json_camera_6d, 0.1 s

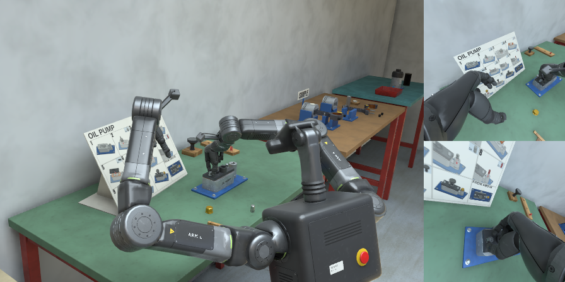R -2 112 1592, -4 94 33, -40 -31 86, 11, tips 15 28 125, 15 64 125, 7 43 73, -10 40 65, -21 39 59. L -159 26 1280, 34 72 60, 66 27 -70, 70, tips 15 -4 125, 24 -89 126, 6 -89 126, -10 -40 66, -22 -39 60. Base. Camera 714, 5 -94 -33
{"right": {"position": [-0.002, 0.112, 1.592], "rotation": [-0.914, 0.098, -0.394, -0.404, -0.315, 0.859], "gripper": 0.011, "thumb": [0.015, 0.028, 0.125], "index": [0.015, 0.064, 0.125], "middle": [0.007, 0.043, 0.073], "ring": [-0.010, 0.040, 0.065], "little": [-0.021, 0.039, 0.059]}, "left": {"position": [-0.159, 0.026, 1.280], "rotation": [0.671, -0.633, 0.386, 0.660, 0.274, -0.700], "gripper": 0.070, "thumb": [0.015, -0.004, 0.125], "index": [0.024, -0.089, 0.126], "middle": [0.006, -0.089, 0.126], "ring": [-0.010, -0.040, 0.066], "little": [-0.022, -0.039, 0.060]}, "base": [0.000, 0.000, 0.000]}

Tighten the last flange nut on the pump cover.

{"right": {"position": [-0.002, 0.112, 1.592], "rotation": [-0.690, 0.205, -0.695, -0.723, -0.255, 0.642], "gripper": 0.013, "thumb": [0.016, 0.027, 0.125], "index": [0.015, 0.064, 0.125], "middle": [0.007, 0.043, 0.074], "ring": [-0.010, 0.041, 0.066], "little": [-0.021, 0.039, 0.060]}, "left": {"position": [-0.158, 0.025, 1.280], "rotation": [0.672, -0.632, 0.386, 0.660, 0.274, -0.699], "gripper": 0.070, "thumb": [0.015, -0.004, 0.125], "index": [0.024, -0.089, 0.126], "middle": [0.006, -0.089, 0.126], "ring": [-0.010, -0.041, 0.066], "little": [-0.021, -0.039, 0.059]}, "base": [0.000, 0.000, 0.000]}
